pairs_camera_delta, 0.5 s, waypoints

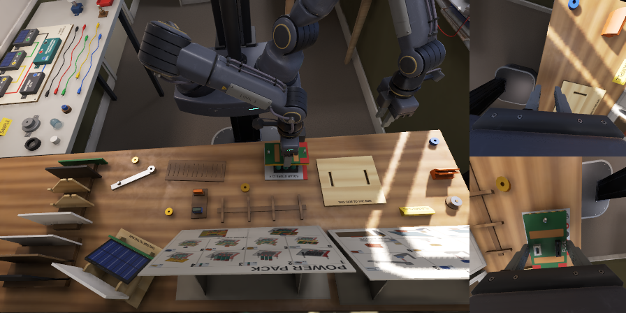R 162 -15 823, 10 48 87, 3 -87 48, 75. L 447 -114 787, 11 49 87, 17 85 -50, 27. Base. Camera 1659, -11 -49 -87

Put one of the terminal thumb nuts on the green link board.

R: position x=-1 y=-2 z=-4 grip=+13
